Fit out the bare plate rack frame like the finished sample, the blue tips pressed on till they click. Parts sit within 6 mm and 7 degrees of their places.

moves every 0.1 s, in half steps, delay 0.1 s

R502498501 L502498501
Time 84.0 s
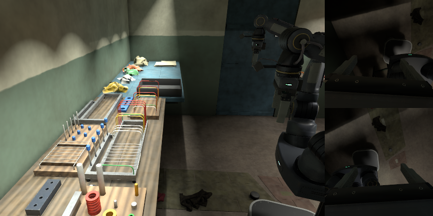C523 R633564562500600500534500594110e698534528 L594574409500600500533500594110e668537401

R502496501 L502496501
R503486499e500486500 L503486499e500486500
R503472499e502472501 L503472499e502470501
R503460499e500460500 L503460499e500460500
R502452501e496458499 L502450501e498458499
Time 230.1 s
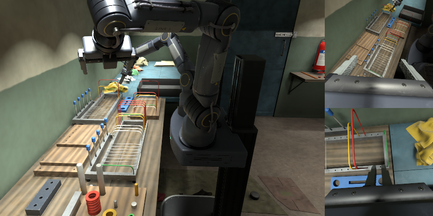C523 R427615632457590503505499600012e515527595 L459536405475564572595500532110e537502407

R594502447497500484500
R592502447497500484500
R593502445498500482500
R593502445500500483500
R595504446499500485500
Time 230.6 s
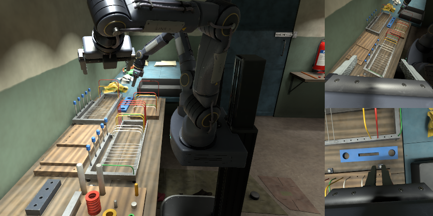C523 R452616618471596502505500600012e526514585 L459536405475564572595500533110e537502407

R595504446497498484500
R592510449497500484500
R586520453499500485500
R567532463498500489500
R538536478498500493500
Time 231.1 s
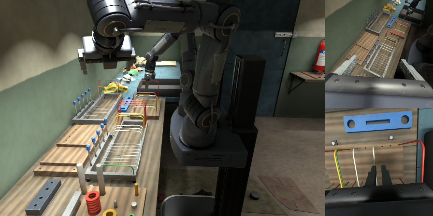C523 R476620604484599501505500600012e534507576 L459536405475564573595500532110e537502407

R516528491
hold
hold
hold
hold
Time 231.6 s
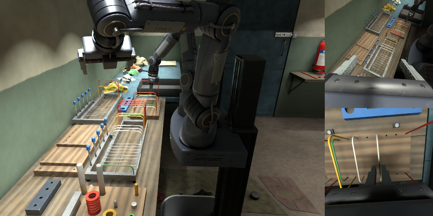C523 R479625602486599501505500600012e533508577 L459536405475564573595500533110e537502407

hold
hold
R502500501
hold
R502500501
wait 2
R502510501498500499500
R502522501496500500500
R502526501496500500500
R502520501
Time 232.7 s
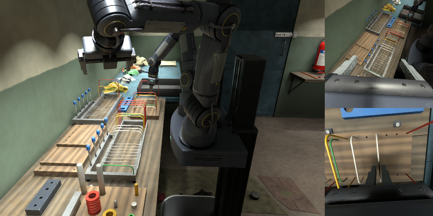C523 R479627603486599499505502600012e532509579 L459536405475564573595500533110e537502407

R502514501
R503508499
hold
hold
R500498500500500500487
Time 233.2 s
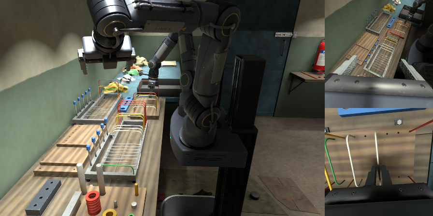C523 R479631603486599498505503600012e530511582 L459536405475564573595500533110e537502407

hold
hold
hold
hold
hold
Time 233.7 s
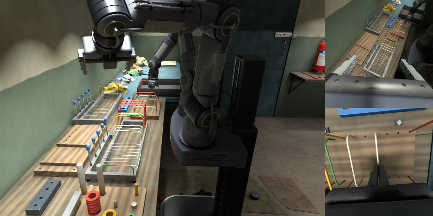C523 R479631603486599498505503600003e530511582 L459536405475564573595500533110e537502407

R503494499
R503474499
R500448500
R489422500
R472410500
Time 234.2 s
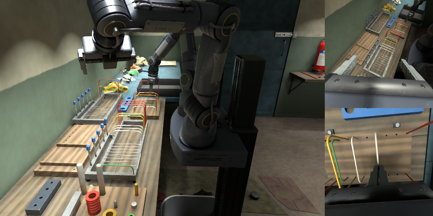C523 R479623603486599498505502600002e532509579 L459536405475564573595500533110e537502407

R442426500
R415454500
R397478502502500501500
R393492501e440534540
R393496501
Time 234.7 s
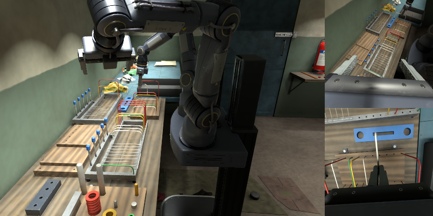C523 R458609603486599499505502600002e529509578 L459536405475564573595500533110e537502407

R393498501502500501500
R394498499
R393498501
R395500502
R395506502
